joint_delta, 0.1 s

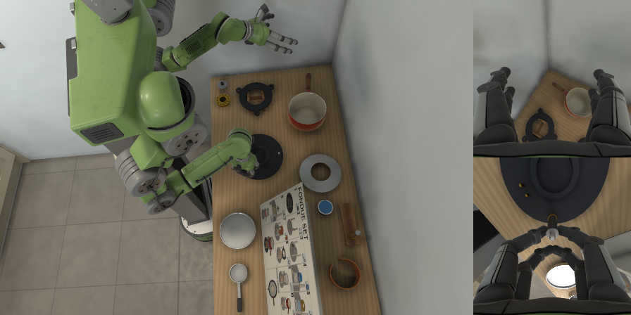R joints -20 -57 37 113 142 114 -162, 214 -149 863, 0 0 -100, 81 -59 0, 11, tips 19 -12 146, 18 14 146, -18 5 145, -18 -4 146. L joints -16 -64 74 115 127 91 -91, 457 200 1163, 79 21 -58, 26 -96 0, 126, tips 18 74 147, 18 -74 147, -18 -74 147, -18 74 147. Torso joints 808. Base. Camera 202 -607 2040, -1 40 -91, 96 -24 -11

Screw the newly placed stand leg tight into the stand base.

R494503493507499503565489t500529482i500458470m500462471r500540468 Li500500500
